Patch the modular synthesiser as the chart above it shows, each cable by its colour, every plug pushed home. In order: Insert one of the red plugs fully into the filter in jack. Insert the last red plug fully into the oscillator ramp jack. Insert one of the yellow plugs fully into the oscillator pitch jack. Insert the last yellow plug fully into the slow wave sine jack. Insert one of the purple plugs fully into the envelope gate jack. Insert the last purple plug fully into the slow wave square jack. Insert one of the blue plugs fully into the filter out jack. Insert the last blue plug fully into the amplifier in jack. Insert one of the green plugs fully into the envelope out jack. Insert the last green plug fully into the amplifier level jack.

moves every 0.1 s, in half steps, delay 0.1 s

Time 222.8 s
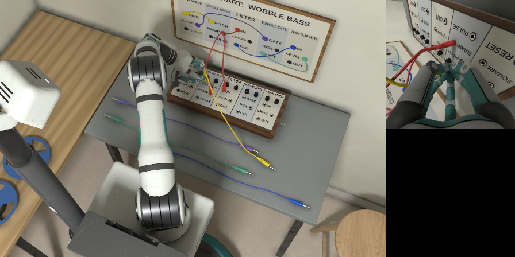C562 R490857502571570493469540586003t500487647i507496644m505506644r495506645l484503647e453747428

R501508498t500518489i483508487l530499482
R501508496
R501510496
R501512496
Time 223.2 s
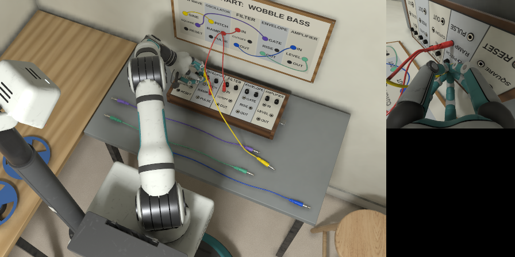C562 R490859502571570493469540586003t500487647i507496644m505506644r495506645l483503648e453749428

hold
R503504497
hold
hold
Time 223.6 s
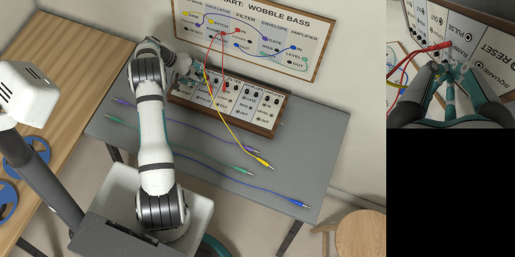C562 R490860502571570493469540586003t500487647i507496644m505506644r495506645l484503648e453750428

Rt500512493i488505491m491489491r509489491l521501488
R505502497t500504498i496502498m497497498r503497498l507500497
Rt500499500i501500500m500501500r500501500l500499500
R507502496l500499500
R509500497t500500499i500500499m500500499r499501499l500499499
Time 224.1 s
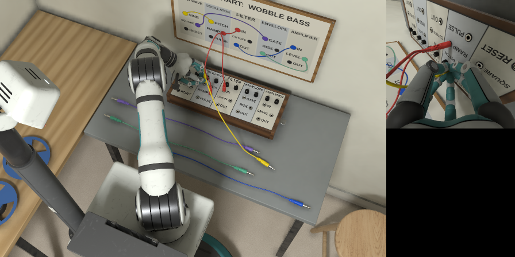C562 R490860502571570493469540586006t500486647i509495645m506507645r494507645l482503648e453750428

R509498497499498504500t500500499i500500499m500500499l500499499
R511492497494488515500t500497499i502499499m501502499r498502499l498498499
R514486496489478530500t500493500i507499500m504506500r496507501l497495499
R516478496486470540500t500489500i511498501m506510501r493510502l495495499
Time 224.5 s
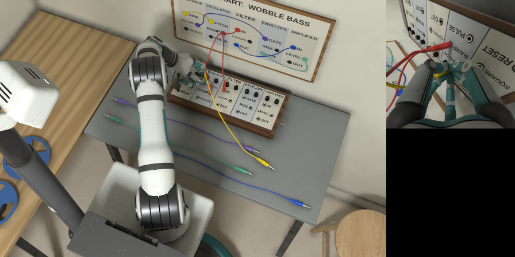C562 R490861501568573494464541584009t500485646i511494645m507509645r493508644l480503648e454748428

R512478495483468543500t500490500i510498502r493510502l497493500
R507480496485472535500t500496500i507499502m504506502l498494500
R507486498490480526500m502503501r498503501l500495500
R503492497494490515500
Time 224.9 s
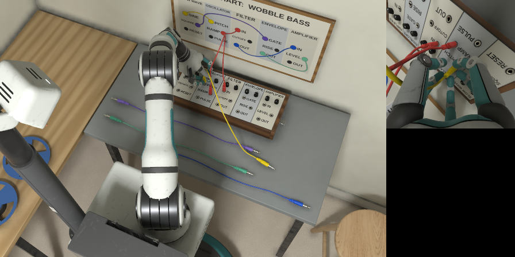C562 R492857501546589497437535569032t500474646i521493646m513518646r486519646l477495647e462737424

Rt500501500
R501496498t500501500i501500500
Rt500501500
Rl501500500
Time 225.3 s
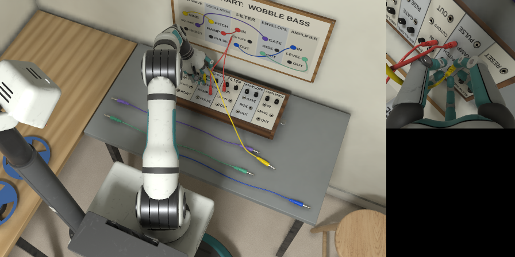C562 R492857501540591496432533565032t500475646i522493646m514519646r486519647l477493647e464736423

Rt500503500i497501500m498497500r503497500l504501500
Rt500504500i496501500m497496500r503496500l505501500
Rt500504500i496501500r503496500l505501500
Rt500504500i495501500m497496500r503495500l505502500
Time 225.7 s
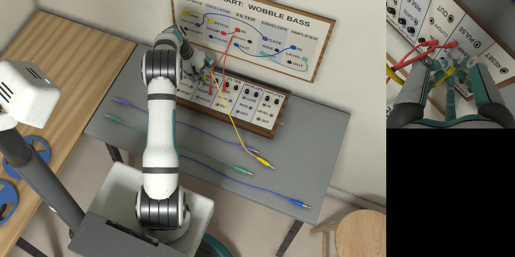C562 R492857501540591496432533565027t500478646i521493646m513517647r487518647l479493647e464736423

Rt500504500i496502500m497496500r503495500l505502500
Rt500504500i495502500m497496500r503495500l505502500
Rt500505500i495502500m497496500r504495500l506502500
Rt500505500i495501500m497496500r504495499l506502499
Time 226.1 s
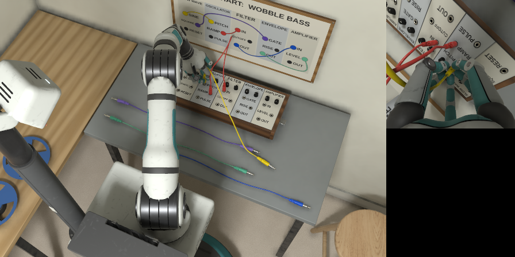C562 R492857501540591496432533565017t500483646i516495647m510513647r491512647l485495647e464736423

Rt500505500i495502500m498497500r504495499l506502499
Rt500503500i497501500m500500499r501499499l501500499
Rt500517490i477508484m485479483r515479483l524508483
Rt500530476i460513462m474465462r525465461l541513461
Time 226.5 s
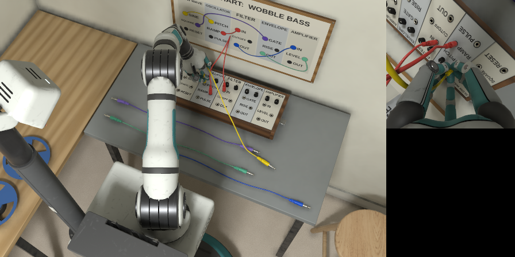C562 R492856501540591496432533565011t500487647i513496648m508511648r493510648l488496648e464735423

Rt500537465i454515444m470459444r529460443l548515443
Rt500536466m471460445r528461444l547515444
Ri456516447r527462446l546515445
R507502496
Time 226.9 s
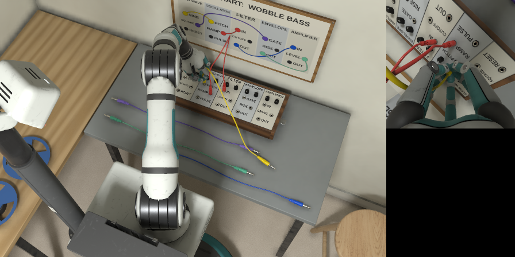C562 R492857501540592496431532565004t500489646i509495646m507508646r496506645l491497646e464735423

R507506496498500499500
R507514496498500501500
R507522496496500501500
R507528496495500503500
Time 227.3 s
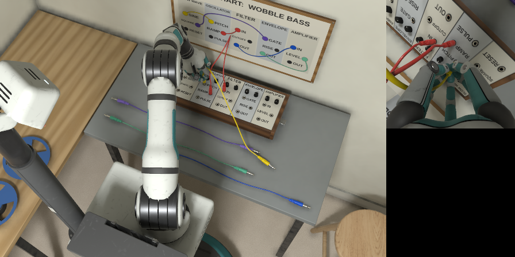C562 R492857502537593496430531565004t500489646i509495646m507508646r496506645l491497646e465736423

R510536495495500503500
R510542495496500501500
R508544494
R506532493
